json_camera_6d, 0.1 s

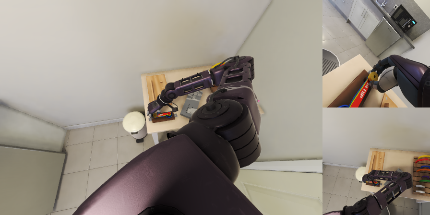R -38 44 639, 1 47 88, -95 29 -14, 17, tips 11 24 104, 22 54 105, 5 53 105, -8 34 48, -18 34 43. Base. Head -40 62. Camera 628, 0 -47 -88
{"arm": {"position": [-0.038, 0.044, 0.639], "rotation": [0.321, 0.835, -0.448, -0.947, 0.288, -0.143], "gripper": 0.017, "thumb": [0.011, 0.024, 0.104], "index": [0.022, 0.054, 0.105], "middle": [0.005, 0.053, 0.105], "ring": [-0.008, 0.034, 0.048], "little": [-0.018, 0.034, 0.043]}, "base": [0.000, 0.000, 0.000], "head": [-0.704, 1.077]}

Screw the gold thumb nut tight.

{"arm": {"position": [-0.038, 0.046, 0.639], "rotation": [-0.035, 0.881, -0.472, -0.999, -0.026, 0.025], "gripper": 0.002, "thumb": [0.017, 0.053, 0.091], "index": [0.017, 0.037, 0.098], "middle": [0.005, 0.039, 0.098], "ring": [-0.009, 0.035, 0.047], "little": [-0.018, 0.035, 0.043]}, "base": [0.000, 0.000, 0.000], "head": [-0.703, 1.077]}
